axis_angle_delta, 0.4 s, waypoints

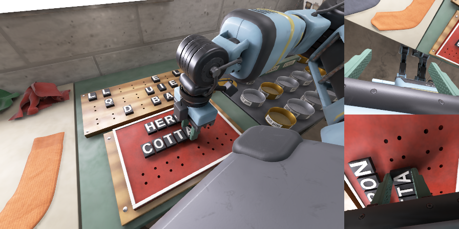R 370 -231 845, 0 0 -100, -98 19 0, 37. L 378 210 1134, 0 0 -100, 0 -100 0, 110. Base. Head -38 48. Camera 216 -48 1171, 53 -41 -74, -61 -79 0

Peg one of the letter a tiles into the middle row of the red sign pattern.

right position: 0.0 0.0 -0.3; gripper: 2.7
base: 0.0 0.0 0.0
